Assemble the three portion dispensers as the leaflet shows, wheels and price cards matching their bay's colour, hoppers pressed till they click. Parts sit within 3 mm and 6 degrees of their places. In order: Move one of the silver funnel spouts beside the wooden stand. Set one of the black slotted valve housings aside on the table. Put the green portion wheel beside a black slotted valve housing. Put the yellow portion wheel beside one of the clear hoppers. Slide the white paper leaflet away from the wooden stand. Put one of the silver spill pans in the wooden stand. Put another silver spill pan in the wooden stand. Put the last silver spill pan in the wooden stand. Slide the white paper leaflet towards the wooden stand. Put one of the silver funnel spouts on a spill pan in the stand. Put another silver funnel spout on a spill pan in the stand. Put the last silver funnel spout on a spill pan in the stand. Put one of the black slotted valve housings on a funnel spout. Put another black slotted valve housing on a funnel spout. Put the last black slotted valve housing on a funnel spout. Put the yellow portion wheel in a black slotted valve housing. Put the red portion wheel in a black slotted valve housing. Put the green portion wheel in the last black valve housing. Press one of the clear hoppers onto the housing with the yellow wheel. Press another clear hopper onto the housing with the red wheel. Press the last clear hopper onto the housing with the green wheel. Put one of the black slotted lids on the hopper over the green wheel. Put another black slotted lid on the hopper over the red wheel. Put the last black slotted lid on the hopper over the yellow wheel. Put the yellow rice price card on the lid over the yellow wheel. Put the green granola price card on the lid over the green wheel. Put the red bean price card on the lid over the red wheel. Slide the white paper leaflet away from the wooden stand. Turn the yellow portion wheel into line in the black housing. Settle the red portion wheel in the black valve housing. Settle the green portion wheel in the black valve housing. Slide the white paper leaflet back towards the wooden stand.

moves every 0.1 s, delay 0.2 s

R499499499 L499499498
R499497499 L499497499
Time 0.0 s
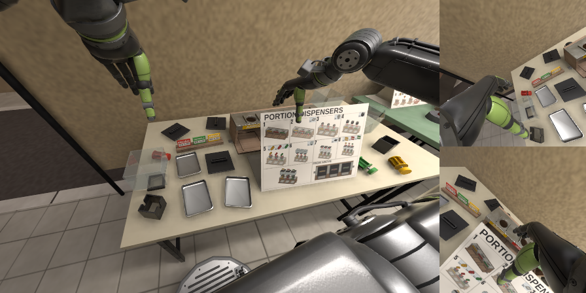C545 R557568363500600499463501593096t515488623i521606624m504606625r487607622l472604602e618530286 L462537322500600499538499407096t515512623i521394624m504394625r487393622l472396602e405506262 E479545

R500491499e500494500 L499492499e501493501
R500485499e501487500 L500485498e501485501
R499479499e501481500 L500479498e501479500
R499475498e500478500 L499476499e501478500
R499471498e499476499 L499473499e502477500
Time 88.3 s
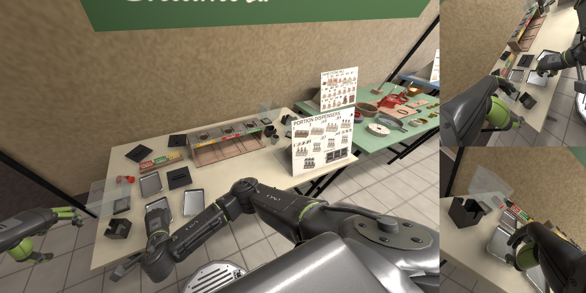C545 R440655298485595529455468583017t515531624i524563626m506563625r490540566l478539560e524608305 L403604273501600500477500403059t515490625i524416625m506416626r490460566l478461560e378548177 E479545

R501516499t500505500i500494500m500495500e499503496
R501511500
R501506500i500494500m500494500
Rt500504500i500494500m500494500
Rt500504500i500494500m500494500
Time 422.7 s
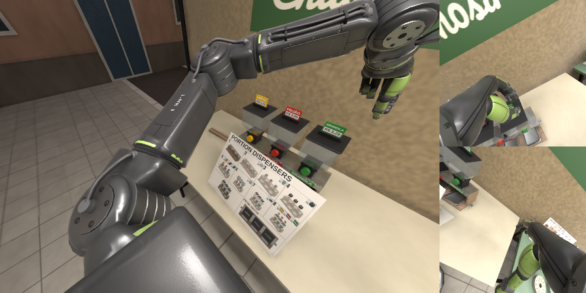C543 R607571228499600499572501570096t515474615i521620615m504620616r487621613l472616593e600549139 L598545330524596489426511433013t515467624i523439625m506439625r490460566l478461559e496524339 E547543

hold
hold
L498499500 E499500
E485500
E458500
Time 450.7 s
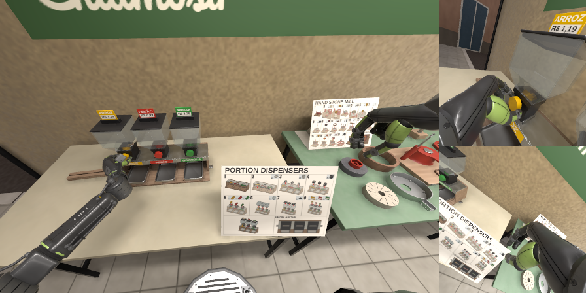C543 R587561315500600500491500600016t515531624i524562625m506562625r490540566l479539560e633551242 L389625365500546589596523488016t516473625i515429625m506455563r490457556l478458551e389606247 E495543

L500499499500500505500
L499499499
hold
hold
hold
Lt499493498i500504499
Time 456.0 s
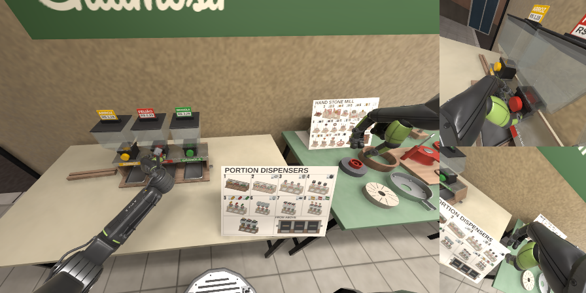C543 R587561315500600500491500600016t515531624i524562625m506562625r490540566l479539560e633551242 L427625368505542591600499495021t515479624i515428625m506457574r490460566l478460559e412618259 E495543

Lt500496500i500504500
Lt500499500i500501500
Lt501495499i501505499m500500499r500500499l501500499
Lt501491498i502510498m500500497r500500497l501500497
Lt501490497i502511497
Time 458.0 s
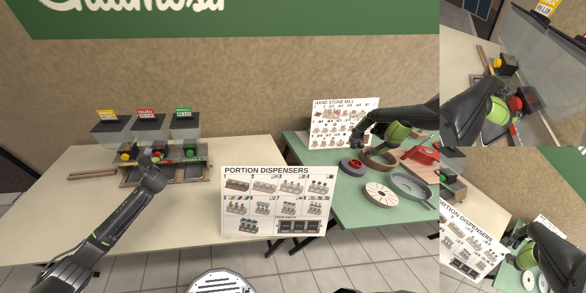C543 R587561315500600500491500600016t515531624i524562625m506562625r490540566l479539560e633551242 L425625368515540590599487489017t516475624i515432625m506455563r490458556l478458551e407617257 E495543

Lt500491498i501508498r500499500
Lt500497500i500503500r500499500
Lt500501500i500499500r500501500
Lt500503500i500497500r500501500
Lt500504500i500495500
Lt500507500i500491500m500501505r500501504l501502502
Li500493500m500501506l500501503
Lt500503500i500496500m500500506r500501507l501502506
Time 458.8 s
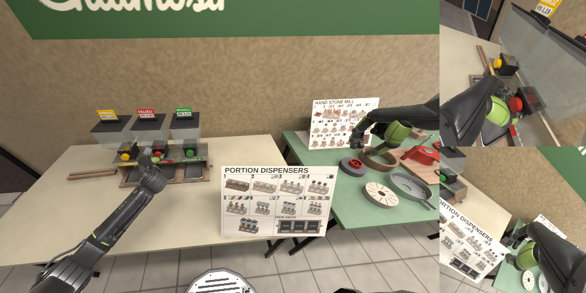C543 R587561315500600500491500600016t515531624i524562625m506562625r490540566l479539560e633551242 L425625368515540590599488489022t515479625i515429625m506455563r490458556l478458551e407617257 E495543

Lm500500506
Lm500501505r500501503l500500502
Lm500501504r500500502l500500502
Lr500500502
Ll501501503
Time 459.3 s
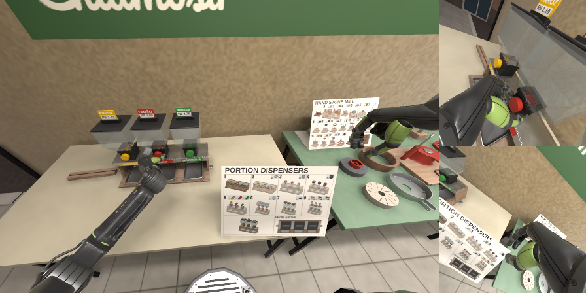C543 R587561315500600500491500600016t515531624i524562625m506562625r490540566l479539560e633551242 L425625368515540590599488489030t515484625i515422625m506456572r490460563l479460557e407617257 E495543

Lr500500502l500500501
Lr500500501l500500501
L499499498
L498496491
L496491483
L495483477
L498477474500500499500
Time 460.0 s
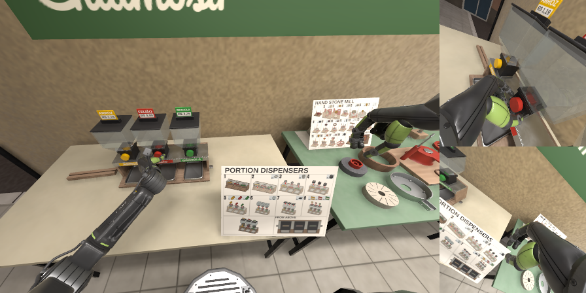C543 R587561315500600500491500600016t515531624i524562625m506562625r490540566l479539560e633551242 L425625367515540590599488489030t515484625i515422625m506457574r490460566l478461560e407617255 E495543

L514482479503499496500e502503495
L532490486505497493500e519511502
L544500488506496492500e533517502
L548506488507496491500e538519499
L550509488508496491500e546521493
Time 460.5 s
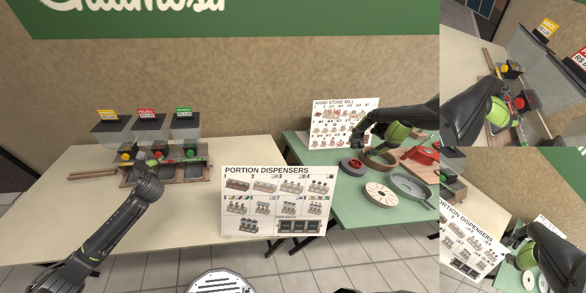C543 R587561315500600500491500600016t515531624i524562625m506562625r490540566l479539560e634551242 L434616356515535593598481491029t515484625i515422625m506457574r490460566l478461560e411621251 E495543

L547510490507496491500e551520490
L541511502506497492500
L532511515505498494500
L518507522503499497500
L507505521
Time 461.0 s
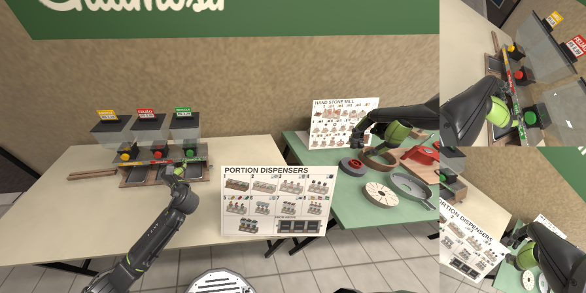C543 R587561315500600500491500600016t515531624i524562625m506562625r490540566l479539560e633551242 L456621353513522597595468495029t515484625i515422625m506457574r490460566l478461560e431628250 E495543

L501503514
L500501507
L500499503
hold
L499499499
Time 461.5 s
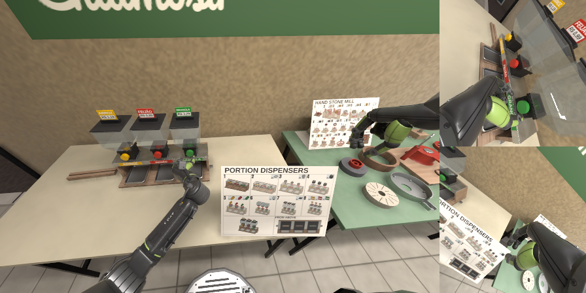C543 R586561315500600500491500600016t515531624i524562625m506562625r490540566l479539560e633551242 L462624362512519597594466495029t515484625i515422625m506457574r490460566l478461560e438627256 E495543

hold
hold
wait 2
L500500506
L501501513500501499500e501495512
L501502516
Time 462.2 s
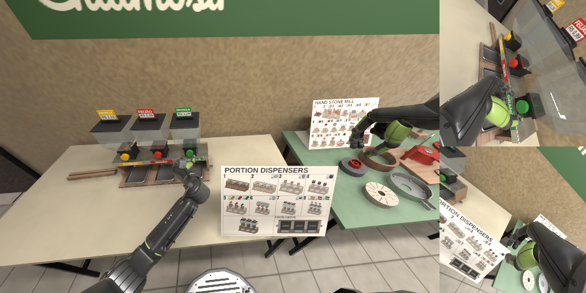C543 R586561315500600500491500600016t515531624i524562625m506562625r490540566l479539560e633551242 L462624363513519597594466495029t515484625i515422625m506457574r490460566l478461560e438627256 E495543

L500502515t500495500i500505500
L501501511
L500500507t499495500i500505500
Lt499495500i500505500
Lt500496500i500505500
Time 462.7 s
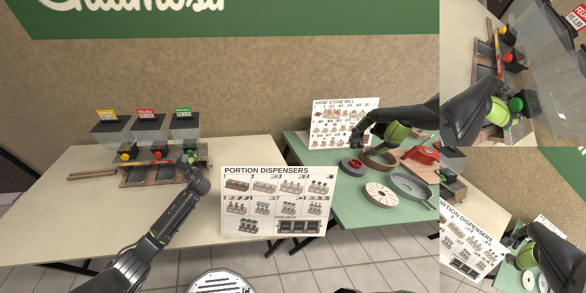C543 R586561315500600500491500600016t515531624i524562625m506562625r490540566l479539560e633551242 L463625371513519597593465494023t515480625i515427625m506457574r490460566l478461560e439625262 E495543

Lt500495500i500505500
Lt500495500i500506500
Lt500497499i500503499
Lt501493498i501507498m500500499r500500498l501500499
Lt501489497i502511497m500500497r500500497l501500497
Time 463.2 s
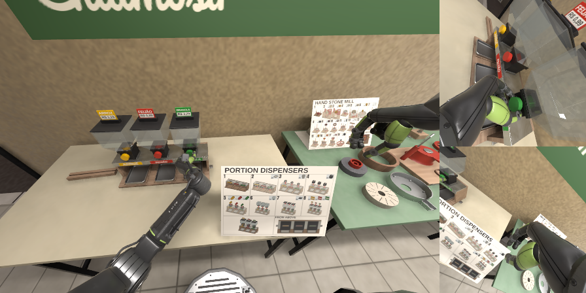C543 R586561315500600500491500600016t515531624i524562625m506562625r490540566l479539560e633551242 L463625371514519597593465494017t515476625i515431626m506457574r490460566l478461560e440625262 E495543

Lt501488497i502512497
Lm500500497r500500497l501500497
Lm500500497r500500497l501500498
Lm500500497l500500498
Lm500500497r500500497l500500498
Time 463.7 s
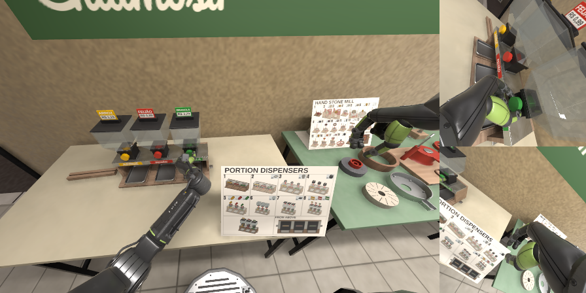C543 R586561315500600500491500600016t515531624i524562625m506562625r490540566l479539560e633551242 L463625371514519597593465494015t515475624i515431625m507457570r490460562l479461556e440625262 E495543

L499499500500501499500
L498499500500502496500m500500497r500499497l500499498
L496499500500503494500
L496500501501504492500m500500497r500499498l500499498
L495500501501504492500
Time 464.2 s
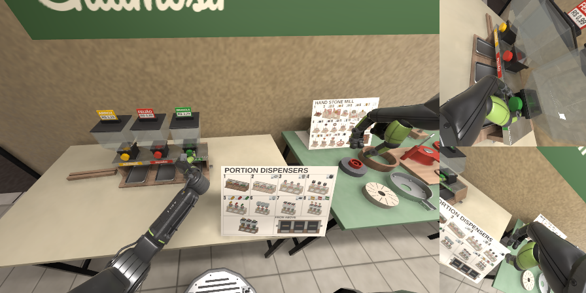C543 R586561315500600500491500600016t515531624i524562625m506562625r490540566l479539560e633551242 L463625371517518597591460491016t515475624i515432625m507457565r490460558l479460553e438625262 E495543

hold
L497499500500501499500i501510498m500499499r499499499l500499499
L498499499
L498499498
Lm500499499r500498499
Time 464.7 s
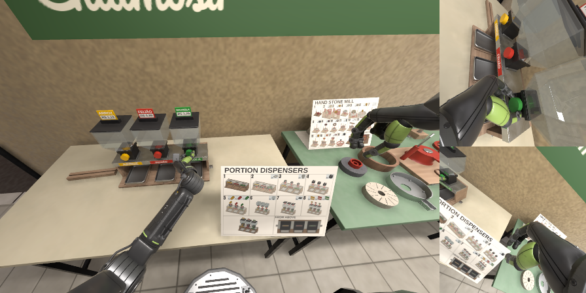C543 R586561315500600500491500600016t515531624i524562625m506562625r490540566l479539560e633551242 L462625372522516596588454488017t515476624i515433625m507456563r490459557l478459551e436625261 E495543

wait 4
Lt501494499i501505499
Lt500499500i500500501
Lt500502500i500498500
Lt500504500i500496500
Lt500507500i500490500m500501503r500501502l500501501
Lt500507500m500501506r500504503l501503503
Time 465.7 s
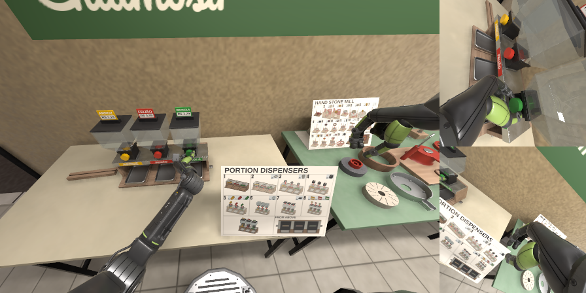C543 R586561315500600500491500600016t515531624i524562625m506562625r490540566l479539560e633551242 L462625372522516596588454488021t515479625i515432625m507455562r490457556l478458551e436625260 E495543

Lt500503500i500492500r500501505l501502505
Li500495500m500500506r500501503
Li500499500m500500506r500499505l500500502
Ll500499503
Li500501500m500500503r500499503
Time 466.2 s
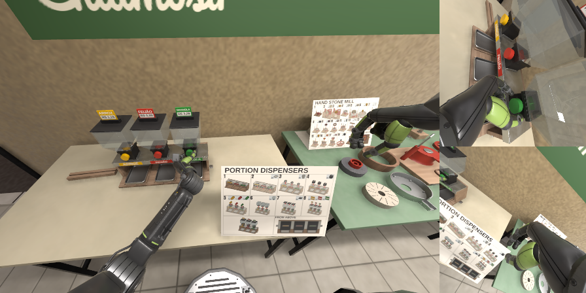C543 R586561315500600500491500600016t515531624i524562625m506562625r490540566l479539560e633551242 L462625372522516596588454488031t515485625i515421625m507456571r490459561l479461556e436625260 E495543

Lr500500502l500500503
hold
Lr500501501
Lr500501501l501500501
L498498494
L496497485e493503491
L494491478e490504487
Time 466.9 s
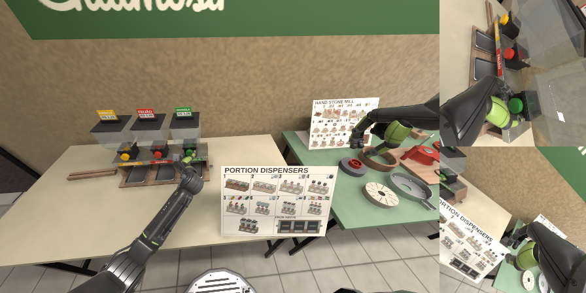C543 R587561315500600500491500600016t515531624i524562625m506562625r490540566l479539560e633551242 L462625372522516596588454488031t515485625i515422625m507456574r490459565l478461559e436625260 E495543

L493482473e490504485
L496480475500504500500e487503487
L502486481498510502500e485501488
L507494485497515504500t500489500i500511500e489502485
L508498486497517504500t501495500i501504500l500500499e491503483
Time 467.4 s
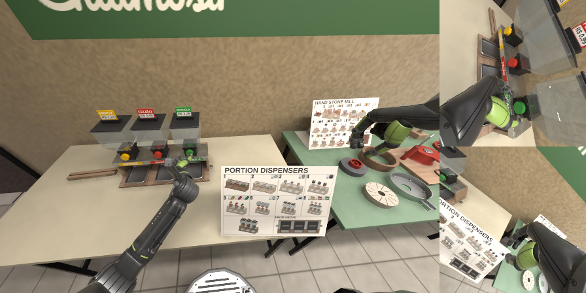C543 R587561315500600500491500600016t515531624i524562625m506562625r490540566l479539560e633551242 L460619360527517595587454484031t515485625i515422625m507456574r490460566l479461560e429627252 E495543

L508501485496518503500t500496500i500503500l500501500e483500486
L509501485496518503500t500496500i500504500e475495492
L509501486497518504500t500496499i500506499l500500499e472492496
L509501486497518504500t500496500i500504500l500499500e471490498
L509501486497518503500t500496499i500504499
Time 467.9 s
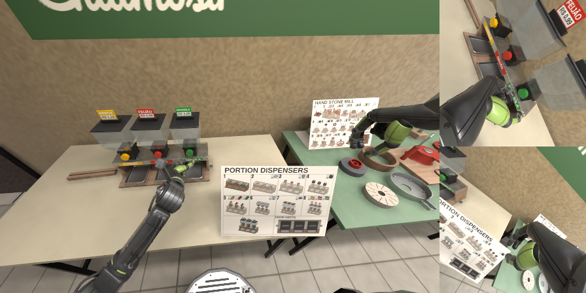C543 R587561315500600500491500600016t515531624i524562625m506562625r490540566l479539560e633551242 L466619352551525582582458462021t515478625i515428626m507456574r490460566l479461560e422627246 E495543

L509501486496518503500t500501500i500499500
L509501486496518504500t500496499i500504499
L509502486497518504500t500501500i500499500
L509501486497518503500t500496500i500503500l500500499
L510501486496518503500t501493499i501506499m500500497r500500497l500500497
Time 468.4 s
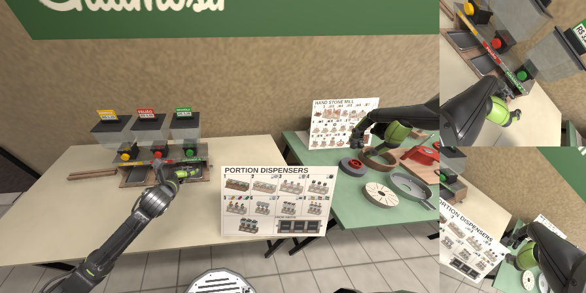C543 R587561315500600500491500600016t515531624i524562625m506562625r490540566l479539560e633551242 L473620344574534558568460438014t515474624i515433625m507456574r490460566l479460560e407621246 E495543

L510501487496518504500t501490498i501510498l501500497e479481512
L510502487496518504500t499504501i499497501m500500501r500500501l501500501e480480512
L509501487497518504500t499507501r500500502l500500502e483482512
L509501486497517503500e487484512
L510501486496517503500r500500501
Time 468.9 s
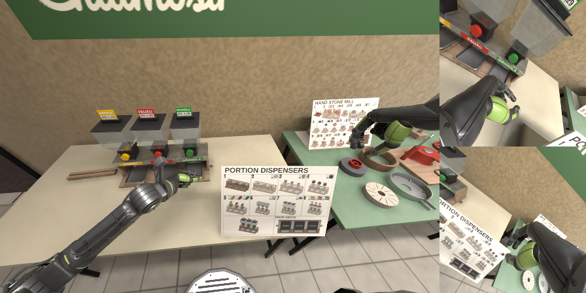C543 R587561315500600500491500600016t515531624i524562625m506562625r490540566l479539560e633552242 L480622335586544525544459420007t515469624i516437625m507456573r490460565l479461558e394610252 E495543

L510501487496518504500
L511501487496518504500
L510502487496518504500
L510502487497518503500
L511501487497517503500
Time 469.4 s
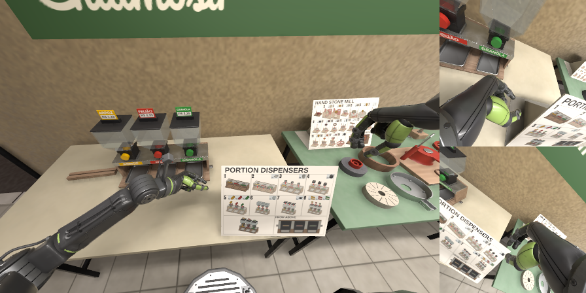C543 R587561315500600500491500600016t515531624i524562625m506562625r490540566l479539560e633551242 L486623326586550493519455413014t515474624i515433626m507456574r490460566l478460559e391602260 E495543

L513503488497513503500
L515507489498508502500
L514508492499504501500
L510506494500502500500
L504503497
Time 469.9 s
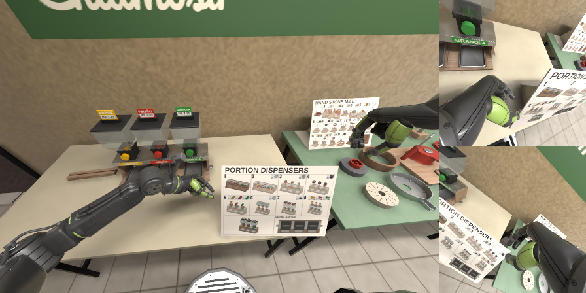C543 R587561315500600500491500600016t515531624i524562625m506562625r490540566l479539560e633551242 L492626320580553471501452412014t515474624i515433626m507456574r490460566l478460559e394602265 E495543

L501501498
hold
hold
hold
hold
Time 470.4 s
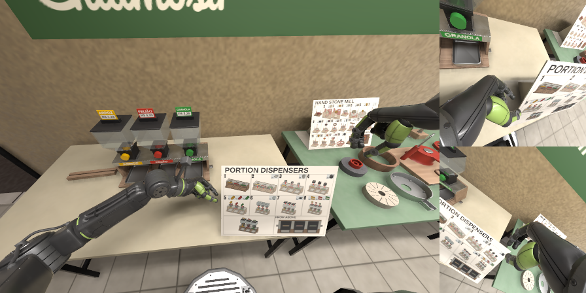C543 R587561315500600500491500600016t515531624i524562625m506562625r490540566l479539560e633551242 L496628318579553470499451413014t515474624i515433626m507456574r490460566l478460559e396603265 E495543

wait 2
L505502498
L510506496
L514508494499499500500
L515509493
L514509494
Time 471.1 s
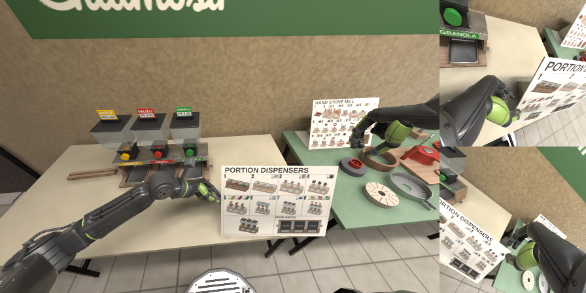C543 R587561315500600500491500600016t515531624i524562625m506562625r490540566l479539560e633551242 L499630318579553470499451413014t515474624i515433626m507456574r490460566l478460559e398605266 E495543

L511507495t500496501i500506500
L507505495
L505503496t500495500i501506500
L502501498t500494500i501506500
Lt500494500i501506500
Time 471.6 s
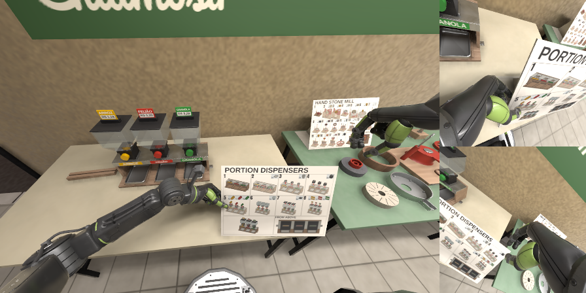C543 R587561315500600500491500600016t515531624i524562625m506562625r490540566l479539560e633551242 L505634315579553470500451413008t515470625i515438626m507456574r490460566l478460559e403609266 E495543

Lt500495500i500506500
Lt500494500i501506500
Lt500494500i501506500
Lt500494499
Lt501494498i501507498
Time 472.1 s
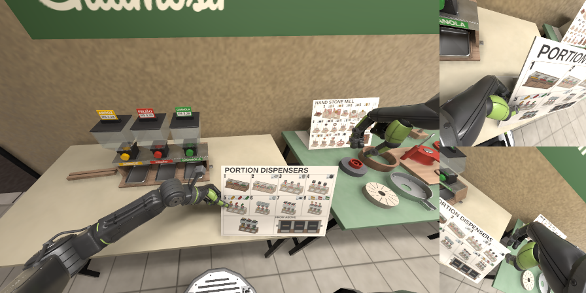C543 R587561315500600500491500600016t515531624i524562625m506562625r490540566l479539560e633551242 L506634315579553470500451413000t515463625i516446626m507456574r490460566l478460559e403609266 E495543

Lt501486494i502515494m500500497r500500497l501500498
Lt502479491i504523490
Lt503478490i505523489m500500497r500500497l501500497
Lt503477490i505523489m500500497r500500497
Lm500500497r500500497l500500498
Lm500500497r500500497l500500498
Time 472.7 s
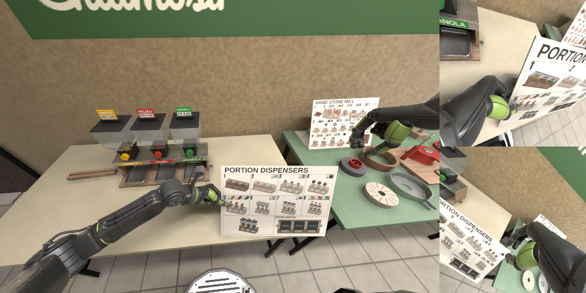C543 R587561315500600500491500600016t515531624i524562625m506562625r490540566l479539560e633551242 L506634315579553470500451413000t515461624i517449626m507456571r490460563l479460557e403609266 E495543

L498499499m500500497r500500497l500500498
L496499499
L493499499m500500497r500499497l500499498
L490499499
L487499499m500500497l500499498
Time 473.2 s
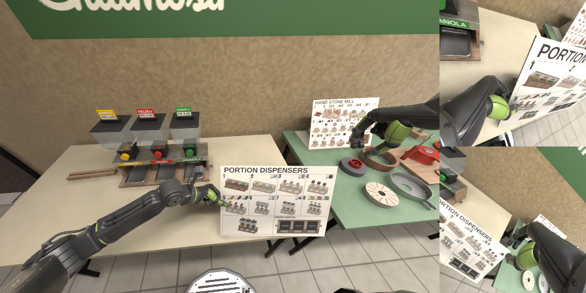C543 R587561315500600500491500600016t515531624i524562625m506562625r490540566l479539560e633551242 L505634315579553470500451413000t515461624i517449625m507456566r490460559l479460554e403609266 E495543

L485499500
L482499500500501500500m500499498r499499499l500499499
L479499499
L477499500
L474499500r500498499e481486491
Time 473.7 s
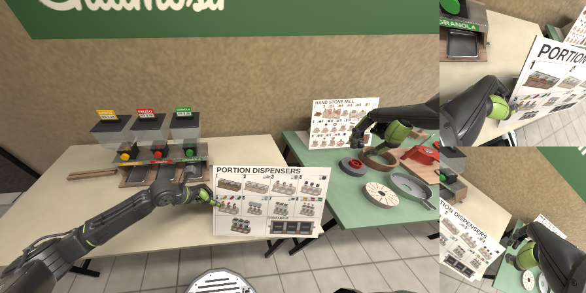C543 R587561315500600500491500600016t515531624i524562625m506562625r490540566l479539560e633551242 L497634315579553469499451413000t515461624i517449625m507455563r490459557l478459551e398607263 E495543

L472499499
L470499500
L468499500
L465499500
L464500500
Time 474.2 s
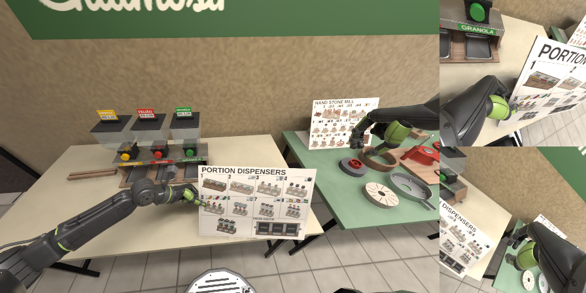C543 R587561315500600500491500600016t515531624i524562625m506562625r490540566l479539560e633551242 L483635316579553469499451413000t515461624i517449625m507455562r490457556l478458551e388600257 E495543

L463500500
L461500500
L460500500500501500500
L459500500
L459500500
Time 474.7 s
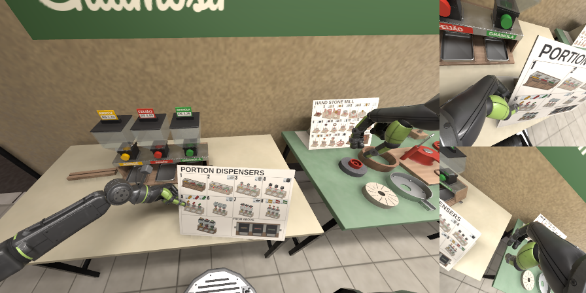C543 R587561315500600500491500600016t515531624i524562625m506562625r490540566l479539560e633551242 L463635316579553469499451413000t515461624i517449625m507455562r490457556l478458551e378591249 E495543

L459500500
L458500500
L459500500
L459501501
L460501500
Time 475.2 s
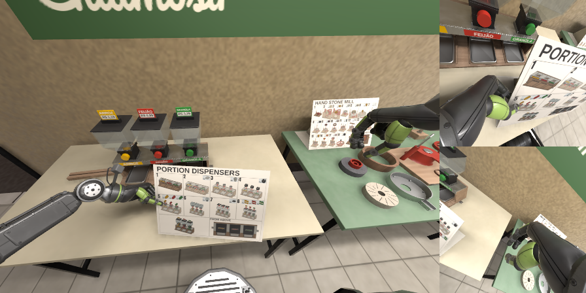C543 R587561315500600500491500600016t515531624i524562625m506562625r490540566l479539560e634551242 L441635316579553469499451413000t515461624i517449625m507455562r490457556l478458551e373583241 E495543

L461501500
L462501500
L463501500
L464501500499501501500
L466501500
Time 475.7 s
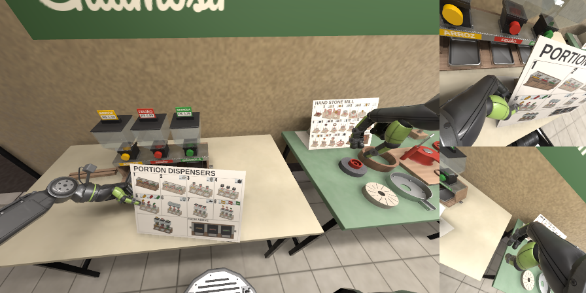C543 R587561315500600500491500600016t515531624i524562625m506562625r490540566l479539560e634551242 L417635317579553469499451413000t515461624i517449625m507455562r490457556l478458551e370579237 E495543

L468501500
L470501500
L471501500
L474502500
L477502500
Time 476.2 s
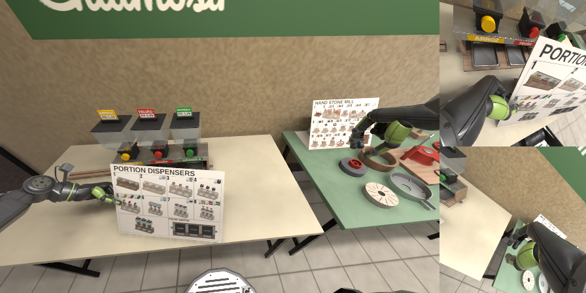C543 R587561315500600500491500600016t515531624i524562625m506562625r490540566l479539560e634551242 L401635317579553469498451413000t515461624i517449625m507455562r490457556l478458551e370578238 E495543

L479501500t501478490e501500507
L482501500
L485502500
L489502500
L491501500
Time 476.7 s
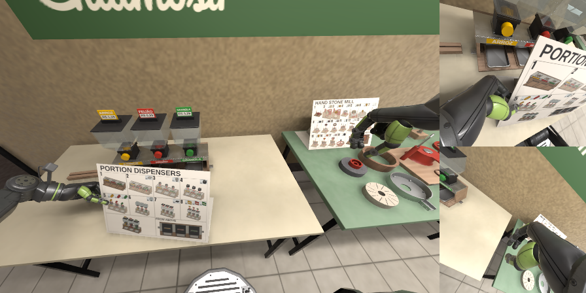C543 R587561315500600500491500600016t515531624i524562625m506562625r490540566l479539560e634551242 L389635317579553469498451413000t515461624i517449625m507455562r490457556l478458551e371579241 E495543

L493501499
L496502499
hold
L500501500
hold
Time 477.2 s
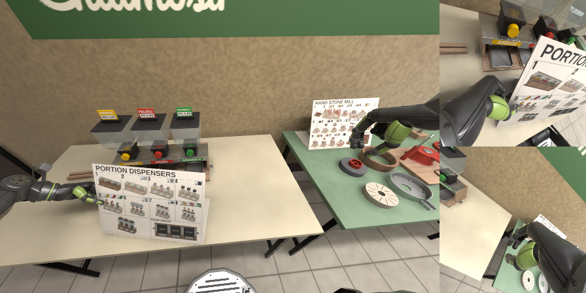C543 R587561315500600500491500600016t515531624i524562625m506562625r490540566l479539560e634551242 L386635317579553469498451413000t515461624i517449625m507455562r490457556l478458551e372580243 E495543

hold
Lt501488496i502512495
Lt500499500i500500501
Lt500502500i500498500
Lt500504500i500496500
L501501499t500508500i499490500m500500502r500501502l500501501
Lt499508500i498490500m500503504r500503503l500500503
Lt500504500i499493500m500501505r500502506l500501504
